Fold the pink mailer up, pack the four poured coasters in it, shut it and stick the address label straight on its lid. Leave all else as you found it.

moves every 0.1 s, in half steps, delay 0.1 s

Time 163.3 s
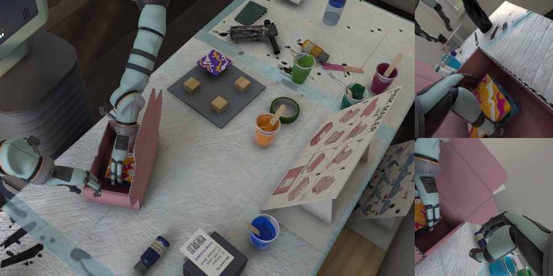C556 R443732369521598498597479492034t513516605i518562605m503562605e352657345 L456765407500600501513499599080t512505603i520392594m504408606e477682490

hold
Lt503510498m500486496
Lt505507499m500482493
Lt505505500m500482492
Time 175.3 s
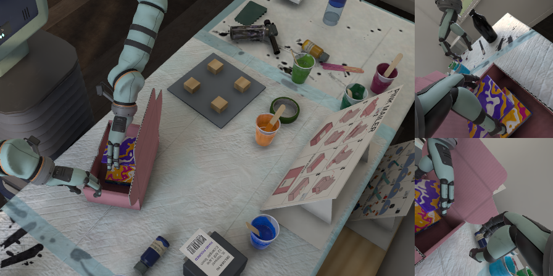C556 R443732369521598498598479492034t513516605i518562605m503562605e352657345 L457746408500600500517500599080t514506604i520392594m503409606e479663491

L499572502500508500500
L499568502
L499548502
L499534502
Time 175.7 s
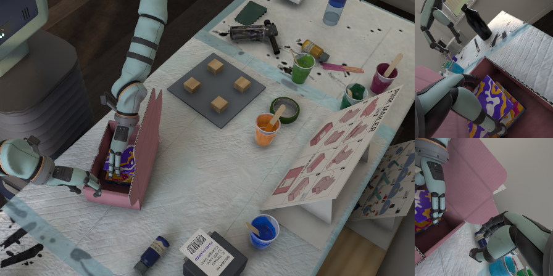C556 R443732369521598498598479492034t513516605i518562605m503562605e353657345 L457757408500600501520499598080t514506604i520392594m503409606e478672489

L497524505
L497512505
hold
L499498502m500493497
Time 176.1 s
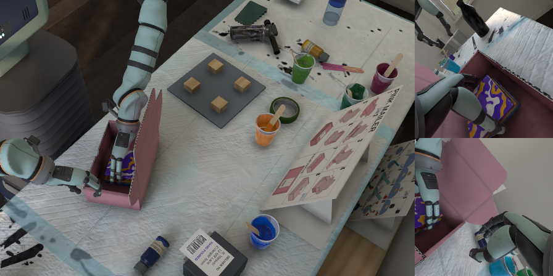C556 R443732369521598498597479492034t513516605i518562605m503562605e352657345 L457763408500600500520500598080t514506604i520392594m503408606e478677489

Lm501490495
Lt500506499m500488496
Lt500515496m500487496
Lt500513496m500492498
